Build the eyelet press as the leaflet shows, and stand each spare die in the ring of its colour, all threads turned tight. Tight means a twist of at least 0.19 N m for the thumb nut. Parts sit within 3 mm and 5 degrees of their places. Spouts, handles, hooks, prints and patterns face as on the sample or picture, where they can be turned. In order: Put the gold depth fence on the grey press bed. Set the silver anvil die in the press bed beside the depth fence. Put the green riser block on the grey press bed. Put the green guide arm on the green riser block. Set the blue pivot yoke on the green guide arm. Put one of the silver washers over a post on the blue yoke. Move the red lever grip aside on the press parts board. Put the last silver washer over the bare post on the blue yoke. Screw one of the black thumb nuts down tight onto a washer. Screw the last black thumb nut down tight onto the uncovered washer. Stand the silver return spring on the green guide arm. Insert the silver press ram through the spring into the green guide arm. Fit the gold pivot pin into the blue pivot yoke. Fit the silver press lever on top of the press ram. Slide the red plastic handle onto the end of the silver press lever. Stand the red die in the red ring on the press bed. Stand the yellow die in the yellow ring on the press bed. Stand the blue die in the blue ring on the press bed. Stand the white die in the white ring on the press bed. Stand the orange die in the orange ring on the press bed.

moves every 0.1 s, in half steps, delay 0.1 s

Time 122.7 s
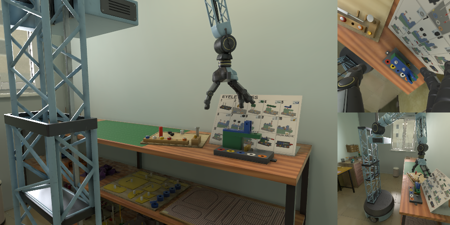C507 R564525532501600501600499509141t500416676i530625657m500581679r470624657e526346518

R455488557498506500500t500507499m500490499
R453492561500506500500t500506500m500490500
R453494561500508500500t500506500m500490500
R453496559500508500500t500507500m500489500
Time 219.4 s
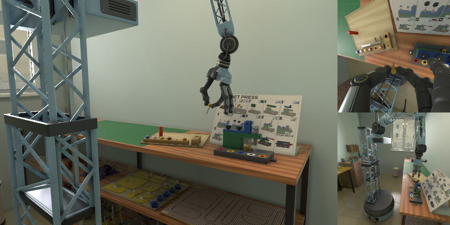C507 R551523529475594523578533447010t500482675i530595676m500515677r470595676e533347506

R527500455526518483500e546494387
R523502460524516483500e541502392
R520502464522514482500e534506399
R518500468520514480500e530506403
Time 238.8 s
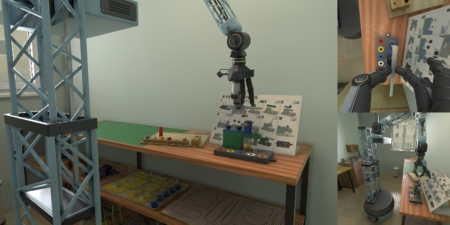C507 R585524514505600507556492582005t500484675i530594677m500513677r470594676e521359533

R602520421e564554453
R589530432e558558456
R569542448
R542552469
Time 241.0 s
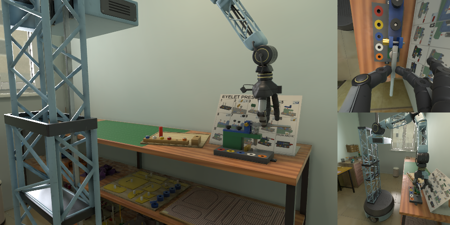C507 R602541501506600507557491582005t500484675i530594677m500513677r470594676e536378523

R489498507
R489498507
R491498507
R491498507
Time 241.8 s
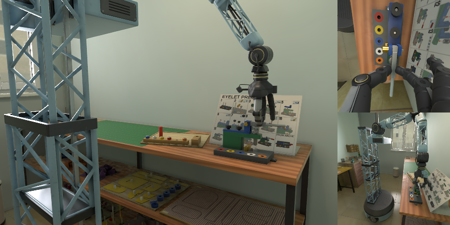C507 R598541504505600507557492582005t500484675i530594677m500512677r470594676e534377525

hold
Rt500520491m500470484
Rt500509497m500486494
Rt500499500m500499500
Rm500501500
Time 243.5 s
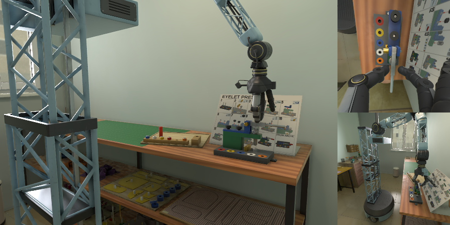C507 R596535505504600508557491582021t500476675i530623658m500521678r470624658e532373525

R432464560512502520500t500492501i500502498m500508500
R419472575515502524500t500494500r500502498e478468512
R406482583517502526500i500503497e480476512
R401488589519502528500e485484508
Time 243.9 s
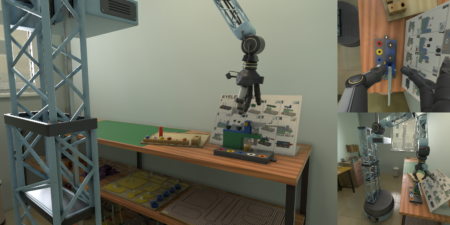C507 R579528521489598519560492580036t500469676i530622659m500529678r470622659e526363529

R401494587519502528500e491492505
R405498585521504527500e498496502
R403500585521504527500e500502502
R401502587521502527500e502508502
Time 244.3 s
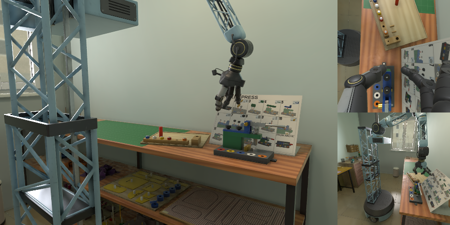C507 R561527537474592530563492577037t500469676i530622659m500529678r470623659e525362530

R401502589521502527500e504514502
R403502587521504527500e508518501
R403504585521504527500e510522499
R403504585521504527500e510528501
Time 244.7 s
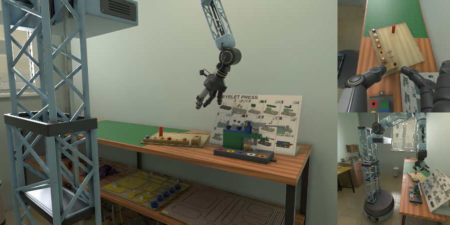C507 R537527558457578545566494575037t500469676i530622659m500529678r470623659e525364531

R401504587523504527500e509534505
R401504587523504525500
R403512585523504525500
R408526580523504525500e515568508
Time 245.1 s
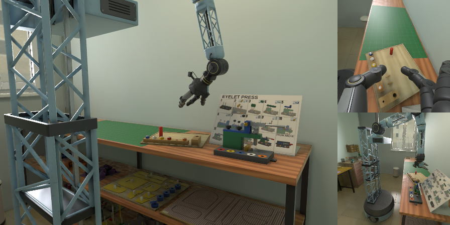C507 R519527575447564555568494573037t500469676i530622659m500529678r470623659e526369532

R412544576523504525500
R419564573523504523500
R426576566521504523500
R433578558520504520500e507636507
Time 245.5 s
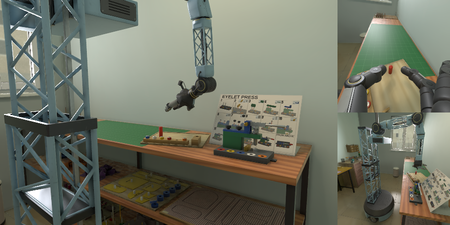C507 R501537590439545565571495570037t500469676i530622659m500529678r470623659e529387534

R439578553518504518500e497636506
R448576544516504514500e494626499
R462568534513504512500e490610497
R478552519507504507500
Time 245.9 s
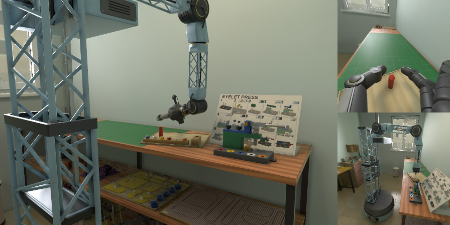C507 R489552601435529570572495569037t500469676i530622659m500529678r470623659e529414535

R489534509504504502500
R498516502502502500500
hold
R500500500
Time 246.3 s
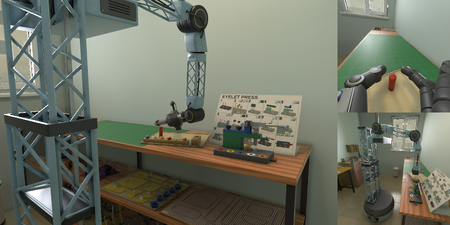C507 R487558603435525572573495568037t500469676i530622659m500529678r470623659e528425535

hold
hold
hold
R500502500496500498500
R500506500491500493500
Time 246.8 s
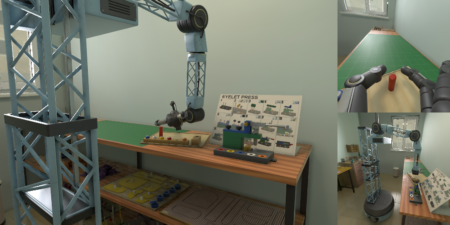C507 R487558603435526572573495568037t500469676i530622659m500529678r470623659e528425535

R500512500486502486500
R500518500484502484500
R500526500486500486500
R500534500491500491500
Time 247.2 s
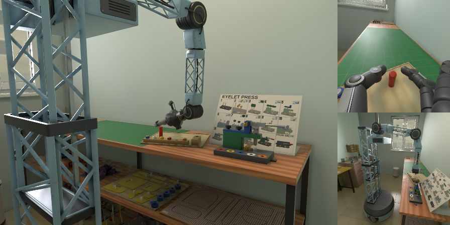C507 R487560603438537570574496567037t500469676i530622659m500529678r470623659e526420538

R500536500
R500534500e487530507
R500524500e492522503
R498514502t500502500i500502498m500497500r500502498
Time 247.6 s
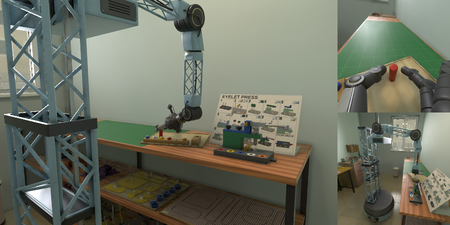C507 R487568603440542568573495568037t500469676i530622659m500529678r470623659e524424539

R500506498t500505500m500494500
R500502498
R500502500t500505500m500494500
Rt500505500m500494500
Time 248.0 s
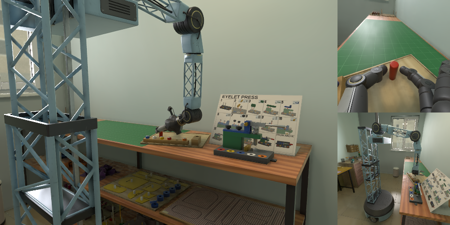C507 R487570603440542568574495568029t500472676i530621660m500525678r470622660e524426539

R500502500t500505500m500494500
R500502500t500505500m500494500
R500502500t500505500m500494500
Rt500501500m500497499
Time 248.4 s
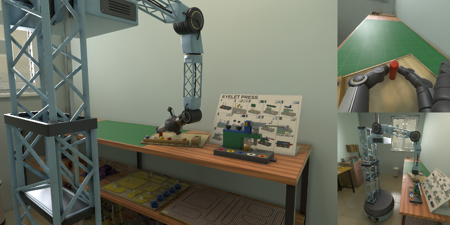C507 R487570603440542568574495568018t500477676i530621660m500519679r470622660e524427539

Rt500512495i500501499m500481491r500501499
Rt500523489i500498502m500464480r500497502
R500500500t500531484i500494505m500455472r500494505
R500492500i500492506r500493506
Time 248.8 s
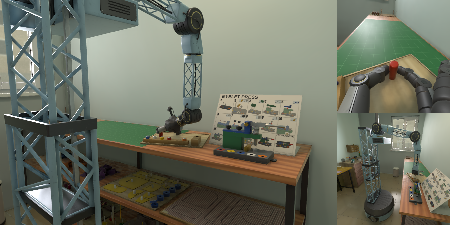C507 R487570603440542568574495568014t500479676i530620661m500517678r470620661e524427539

R502482500498500500500i500492506r500494504
R507464495494506497500i500493505r500495503
R511448489488512497500i500493504r500496503
R522436481478520495500i500494504r500493504e523392489
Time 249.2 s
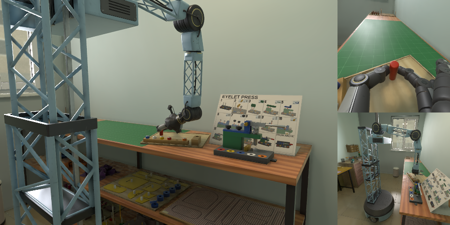C507 R487567603441543568575496566013t500480675i530611668m500517677r470610669e525422539

R529430473471526492500i500495503
R536430466464532494500i500494503r500497502
R536432466460534495500i500496502r500496502
R538432464458534499500i500496502
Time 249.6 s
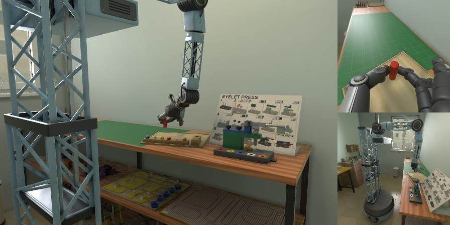C507 R494553597457559568586504551013t500480675i530604672m500517677r470604672e528397537

R540428465458534501500i500496502r500498501
R544428465457534503500r500498501
R544430465457532505500
R540440470463526508500i500497501
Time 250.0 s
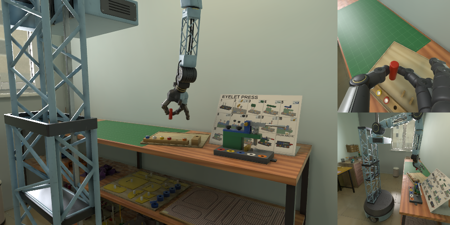C507 R504537588473580554596518521013t500480675i530599675m500517677r470601674e522364535

R533454478471520509500
R528464481477516507500
R526466483479514508500i500498501r500498500
R526468481479516508500e473462503
